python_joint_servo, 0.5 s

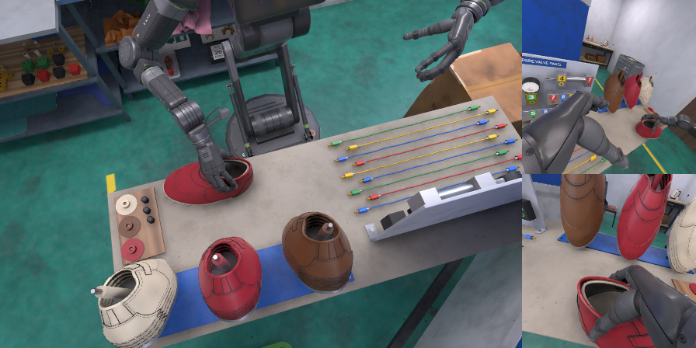R joints -9 45 -3 116 40 -54 42, 404 -291 80, 10 40 -91, 98 -22 1, 96, tips 17 -11 123, 21 99 126, 4 103 125, -13 107 121, -28 105 102. L joints 32 81 -26 116 130 -45 17, 390 217 379, -19 -83 -53, -96 26 -7, 96, tips 16 12 123, 21 -102 125, 3 -106 126, -13 -107 122, -27 -102 104. Torso joints 339. Base. Camera 808 -312 993, -37 10 -92, 33 94 -2
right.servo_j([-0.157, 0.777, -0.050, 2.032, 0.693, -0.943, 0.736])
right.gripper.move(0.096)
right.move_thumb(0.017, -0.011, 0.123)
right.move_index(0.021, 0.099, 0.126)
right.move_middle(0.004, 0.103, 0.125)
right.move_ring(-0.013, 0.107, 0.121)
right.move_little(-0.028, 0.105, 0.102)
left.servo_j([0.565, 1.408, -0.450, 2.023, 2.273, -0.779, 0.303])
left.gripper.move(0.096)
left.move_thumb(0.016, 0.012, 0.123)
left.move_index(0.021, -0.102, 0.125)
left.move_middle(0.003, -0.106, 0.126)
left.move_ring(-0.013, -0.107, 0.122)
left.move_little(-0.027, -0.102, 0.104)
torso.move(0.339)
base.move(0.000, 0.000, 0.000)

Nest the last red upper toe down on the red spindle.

right.servo_j([-0.178, 0.804, 0.000, 2.045, 0.791, -0.921, 0.732])
right.gripper.move(0.075)
right.move_thumb(0.014, 0.008, 0.127)
right.move_index(0.021, 0.092, 0.128)
right.move_middle(0.004, 0.094, 0.126)
right.move_ring(-0.012, 0.099, 0.123)
right.move_little(-0.028, 0.104, 0.102)
left.move_thumb(0.015, 0.012, 0.123)
left.move_index(0.021, -0.105, 0.125)
left.move_ring(-0.013, -0.106, 0.122)
left.move_little(-0.028, -0.104, 0.102)
